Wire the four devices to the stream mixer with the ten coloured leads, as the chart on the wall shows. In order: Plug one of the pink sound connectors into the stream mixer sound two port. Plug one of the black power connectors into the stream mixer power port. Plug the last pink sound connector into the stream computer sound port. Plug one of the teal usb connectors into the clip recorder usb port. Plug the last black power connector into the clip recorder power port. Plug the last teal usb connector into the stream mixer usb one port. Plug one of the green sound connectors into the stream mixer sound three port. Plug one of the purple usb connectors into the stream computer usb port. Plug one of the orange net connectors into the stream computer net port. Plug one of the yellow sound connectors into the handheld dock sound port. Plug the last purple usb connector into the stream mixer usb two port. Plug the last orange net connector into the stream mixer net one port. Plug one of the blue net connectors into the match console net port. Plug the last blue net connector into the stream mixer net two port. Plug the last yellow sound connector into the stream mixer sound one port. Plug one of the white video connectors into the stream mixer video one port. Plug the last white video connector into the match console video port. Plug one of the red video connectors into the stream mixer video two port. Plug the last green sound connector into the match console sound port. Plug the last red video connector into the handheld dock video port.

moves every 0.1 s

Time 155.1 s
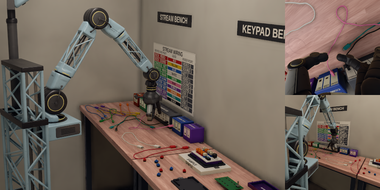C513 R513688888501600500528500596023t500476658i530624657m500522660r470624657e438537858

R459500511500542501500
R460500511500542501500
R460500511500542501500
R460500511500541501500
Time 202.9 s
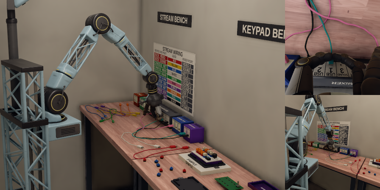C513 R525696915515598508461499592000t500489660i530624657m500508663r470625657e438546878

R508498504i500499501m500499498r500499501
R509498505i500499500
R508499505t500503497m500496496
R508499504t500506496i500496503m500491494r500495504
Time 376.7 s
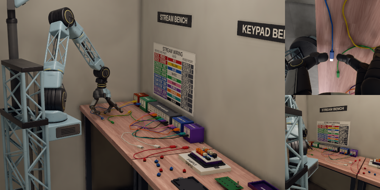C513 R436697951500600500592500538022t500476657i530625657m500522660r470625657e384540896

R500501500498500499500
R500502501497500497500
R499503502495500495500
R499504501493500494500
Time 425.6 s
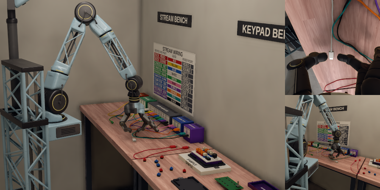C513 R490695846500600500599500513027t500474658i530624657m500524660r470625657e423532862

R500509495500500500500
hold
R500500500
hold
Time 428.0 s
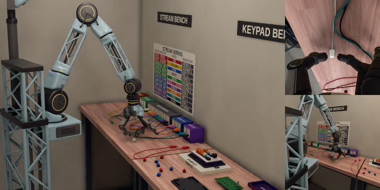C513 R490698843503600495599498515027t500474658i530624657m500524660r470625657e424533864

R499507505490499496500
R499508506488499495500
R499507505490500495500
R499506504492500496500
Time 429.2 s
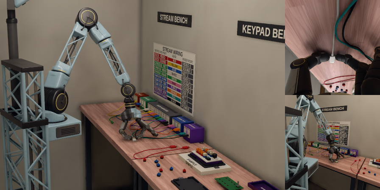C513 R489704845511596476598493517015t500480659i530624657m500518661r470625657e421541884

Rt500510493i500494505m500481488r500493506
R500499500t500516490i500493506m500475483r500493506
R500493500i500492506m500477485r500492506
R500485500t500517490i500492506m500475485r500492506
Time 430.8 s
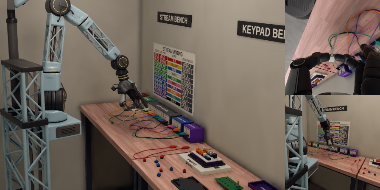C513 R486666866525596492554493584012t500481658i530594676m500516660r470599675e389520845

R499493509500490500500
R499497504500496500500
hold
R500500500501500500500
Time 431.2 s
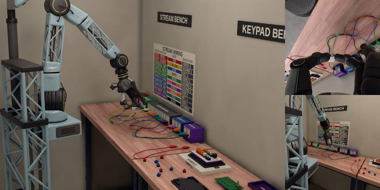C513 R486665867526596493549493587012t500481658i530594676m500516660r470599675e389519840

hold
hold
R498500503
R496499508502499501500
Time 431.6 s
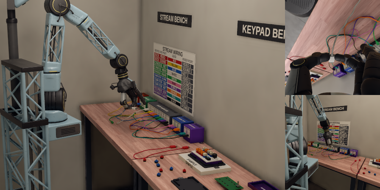C513 R486665868526596494549492587012t500481658i530594676m500516660r470599675e389519840

R492498520502497501500
R488496533502496501500
R483495545501495500500
R480494551500494500500
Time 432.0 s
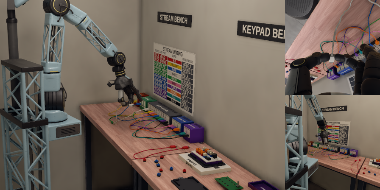C513 R480663883525597498544491590012t500481658i530594676m500516660r470599675e388519840

R478494553500494500500e491502518
R478494554500494500500
R478494554501494500500
R480494553501494501500
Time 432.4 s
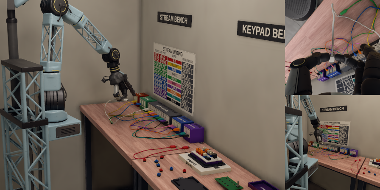C513 R472661905526597499536491593012t500481658i530594676m500516660r470599675e384520848

R479494553501494501500
R479494554501494500500
R479494553501494500500e487507527
R480494553501495500500
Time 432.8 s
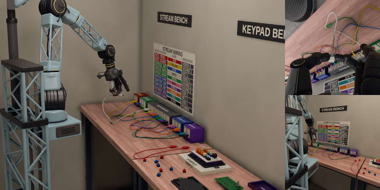C513 R463658927526597502528491596012t500481658i530594676m500516660r470599675e380523859

R479494554500494501500
R479494553500494501500
R480494553501494500500
R479494553501494500500
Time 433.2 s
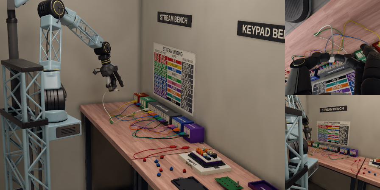C513 R455656950525597503520491598011t500481658i530594676m500516660r470599675e375526870

R479494553501494500500e489512527
R480494553501494500500
R480494554501494500500
R480494554501494500500
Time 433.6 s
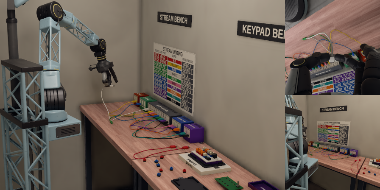C513 R447653972525597506512491599011t500481658i530594676m500516660r470599675e371532882

R486499553501492500500
R494506553501490500500e502521535
R511517545501487500500e511522535
R527527532501485500500
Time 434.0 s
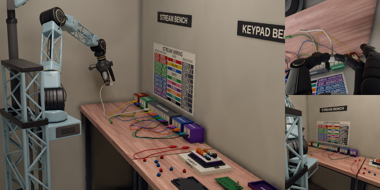C513 R447658993524597509496492600011t500481658i530594676m500516660r470599675e372540896

R541533517501484500500
R547535507501484500500
R547536502501485500500
R547536501501485500500
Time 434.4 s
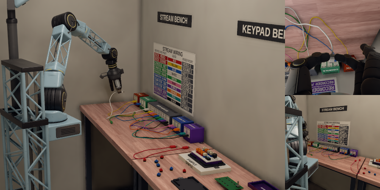C513 R464672996521597513475492596011t500481658i530594676m500516660r470599675e387547905

R547537501501486500500
R546538502501488500500e542520515
R541538503501491500500e537522515
R533536505501494500500e531523515
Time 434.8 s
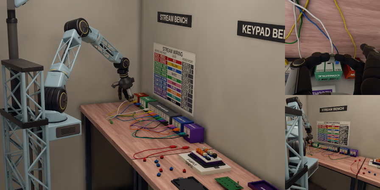C513 R481688998518597517460491591011t500481658i530594676m500516660r470599675e404556912

R525530504
R516521503501499499500
R508512502
hold
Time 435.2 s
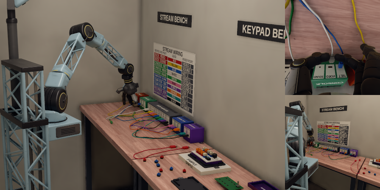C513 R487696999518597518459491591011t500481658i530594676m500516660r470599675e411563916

hold
hold
hold
R501500500
R505499501
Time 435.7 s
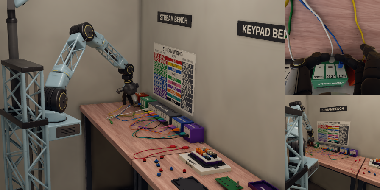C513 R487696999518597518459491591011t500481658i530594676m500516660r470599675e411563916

R509499502500499499500
R511500503
R510501503500499499500
R510501503
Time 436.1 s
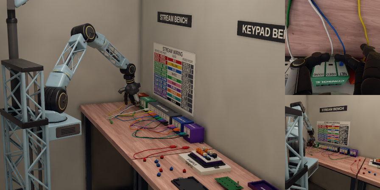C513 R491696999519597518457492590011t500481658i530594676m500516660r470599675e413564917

R510500503500499499500
R508500502
R505500501500500499500t500518488m500475485r500499500
R503500501
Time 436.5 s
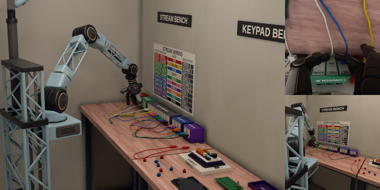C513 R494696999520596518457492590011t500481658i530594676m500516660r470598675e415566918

R503500501r500498500
R504501501t500517488r500497501
R505500501
R505500501
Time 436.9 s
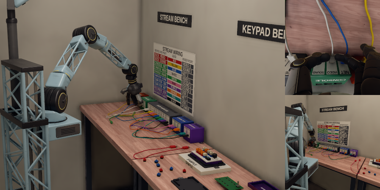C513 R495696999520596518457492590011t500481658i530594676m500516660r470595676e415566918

R506500501
hold
hold
hold
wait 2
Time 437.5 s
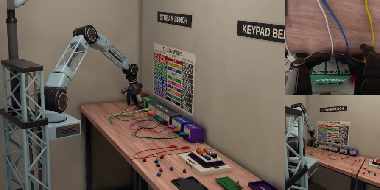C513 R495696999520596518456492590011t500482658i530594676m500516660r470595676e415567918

R505500501t500514491i500499501m500478487r500498501
Rt500509494m500485492
R503499501t500503498m500495498r500499500
R499500499t500499500i500500499m500500499r500501499
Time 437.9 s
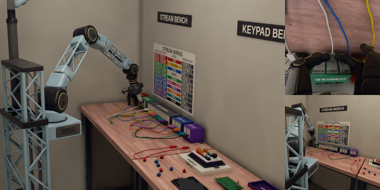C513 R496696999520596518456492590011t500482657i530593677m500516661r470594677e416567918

Rm500501499
R499500499t500498500i500501499r500501500
Rm500502500
Rt500497500i500505498m500503500r500504499
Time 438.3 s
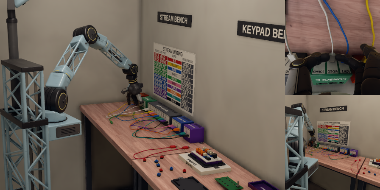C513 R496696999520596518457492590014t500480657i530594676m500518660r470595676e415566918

R498500500499501501500i500515493m500502500r500514492
R497500500498501502500t500499500i500517491r500517490
R496500500498501503500i500520488r500516490
R496500500498501503500i500516489r500514490
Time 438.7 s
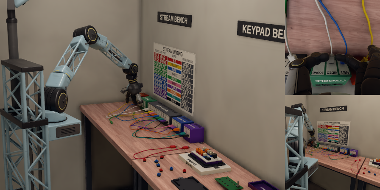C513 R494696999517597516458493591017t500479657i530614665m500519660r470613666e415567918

R496500500498502502500i500512491r500511491
R496500500498502502500i500507494r500509493
R496500500498501502500
R498500500498501503500
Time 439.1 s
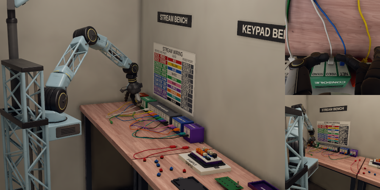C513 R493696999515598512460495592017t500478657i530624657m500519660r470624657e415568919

hold
R499500500
hold
Rt500503501i500501500m500496500r500501499
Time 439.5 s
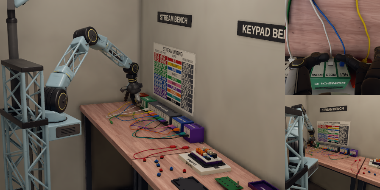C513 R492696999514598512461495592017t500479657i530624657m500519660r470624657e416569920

Rt500505501m500495500
Rt500505500m500495500
Rt500504500m500495500
Rt500504500m500495500
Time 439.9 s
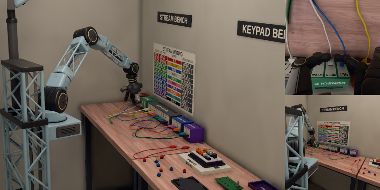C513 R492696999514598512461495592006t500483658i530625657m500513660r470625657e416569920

Rt500504500m500495500
Rt500504500m500495500
Rt500504500m500496500
R502499500t500505500
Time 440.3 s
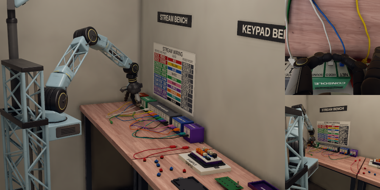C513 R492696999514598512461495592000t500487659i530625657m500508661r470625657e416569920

R503499501t500501499m500498499r500499501
R504500501t500501498i500497502m500496498r500496504
R505500501i500496504r500494505
R507500501i500494505
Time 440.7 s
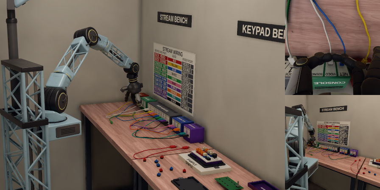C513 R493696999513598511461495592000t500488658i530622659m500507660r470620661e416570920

R508499501i500494505
R510499502i500496503r500497503
R511499502i500497502r500497502
R513500502
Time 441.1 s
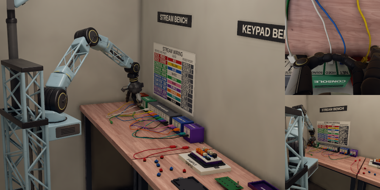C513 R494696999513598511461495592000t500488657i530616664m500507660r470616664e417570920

R512501501i500499501r500501499
R512501502t500501501
Rt500500501m500498499
R512501502
Rt500501501m500497499
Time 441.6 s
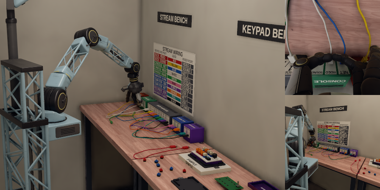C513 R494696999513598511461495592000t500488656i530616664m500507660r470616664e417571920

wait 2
R510501501t500500501i500500499m500498499r500505496
R507501501t500497501i500504497m500502500
R505500500t500495501i500508493m500507500r500505496
R503500500t500494501i500508493m500508500r500505495
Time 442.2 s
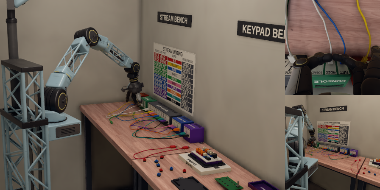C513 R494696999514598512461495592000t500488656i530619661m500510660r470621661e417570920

R502500499t500493502r500504496
R500499498t500493503r500504496
R498499497t500493503
R497496498i500501500e494497499
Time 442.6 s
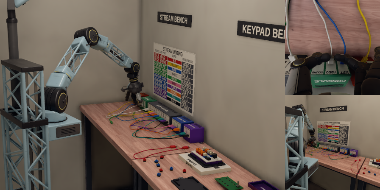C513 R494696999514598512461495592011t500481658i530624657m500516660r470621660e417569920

R496489499t500499500
R498482498499500501500m500502500
R502480493496500505500t500497499m500505500
R506483486494500508500t500494500m500508500
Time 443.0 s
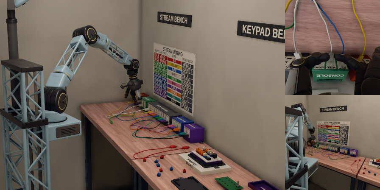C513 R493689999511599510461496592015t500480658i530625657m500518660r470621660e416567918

R509487475493500509500r500505496
R511488462493501508500
R514491452495501506500r500503497
R515496447e507481479
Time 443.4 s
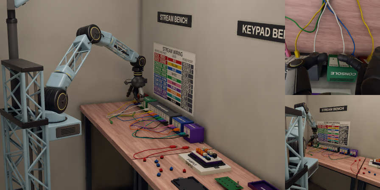C513 R497685987501600501462499592026t500474658i530625657m500524660r470625657e422564913

R515499444499501501500e504479478
R514500444e503479477
R515500445499502500500
R515500445
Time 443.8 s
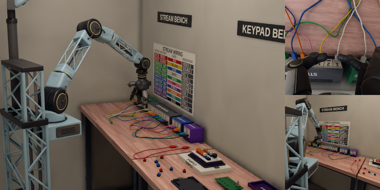C513 R502685964500600501463499593027t500474658i530625657m500524660r470625657e423555903

R514500445
R514500444500501500500
R515500444e506486478
R514499445499501500500
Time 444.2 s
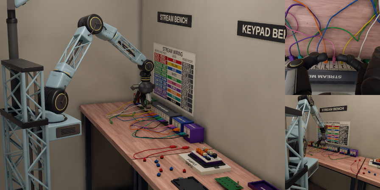C513 R508685941500600501465499594027t500474658i530625657m500524660r470625657e426548892

R514500446499501500500
R514500445499502500500
R515500444
R515500445
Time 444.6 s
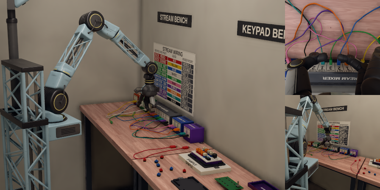C513 R514685918500600501466499594027t500474658i530625657m500524660r470625657e429543882

R515500445499501500500e508494480
R515500445e507494481
R514500445500501500500e509495481
R514499445500501500500
